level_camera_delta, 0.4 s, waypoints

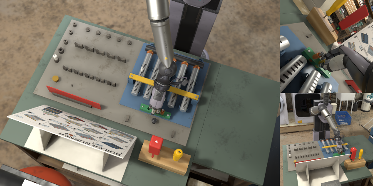R 103 1288 474, -7 100 -2, -33 -4 -94, 8, tips 12 29 105, 20 49 105, 5 51 106, -9 36 47. Base. Camera 1344, 2 92 39, 100 -3 0

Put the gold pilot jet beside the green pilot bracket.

R500503500499500500503t500498500i500502500m500502500r500499501 B500500500
